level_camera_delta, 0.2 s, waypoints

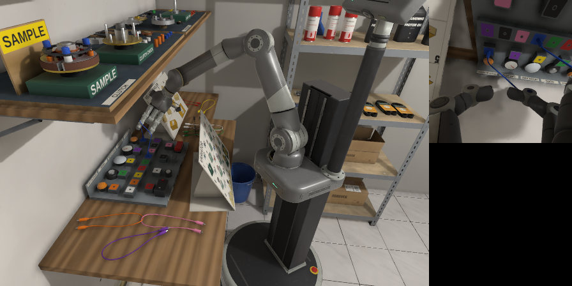R -320 650 1181, -59 80 4, -1 4 -100, 22, tips 0 -24 158, 30 122 160, 0 21 160, -30 125 157. Base. Camera 1714, 1 56 83, 100 -2 0

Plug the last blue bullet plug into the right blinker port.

R529496447503495501501t500500500i500514483m500500500r500499500 B500500499
